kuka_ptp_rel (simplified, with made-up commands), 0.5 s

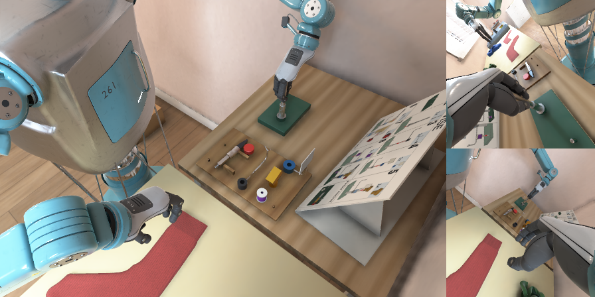R joints 24 68 1 124 100 -83 -30, 387 -300 976, 0 0 -100, 38 93 0, 41, tips 15 19 124, 24 74 126, 6 75 125. L joints 95 39 -95 73 126 -73 -82, 528 183 899, 0 0 -100, 30 95 0, 2, tips 16 -37 124, 24 -54 125, 6 -55 125. Torso joints 260. Base. Camera 607 -470 1507, -24 56 -79, 95 31 -7

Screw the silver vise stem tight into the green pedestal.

R: PTP_REL {A1 -0.24, A2 -0.17, A3 -0.22, A4 -0.13, A5 -0.30, A6 0.15, A7 -0.21}
R: GRIP(40.7)
L: PTP_REL {A1 0.93, A2 -16.30, A3 -3.51, A4 -21.54, A5 -1.71, A6 -24.72, A7 -36.91}
L: GRIP(0.0)
SET_torso({t1 2.1})
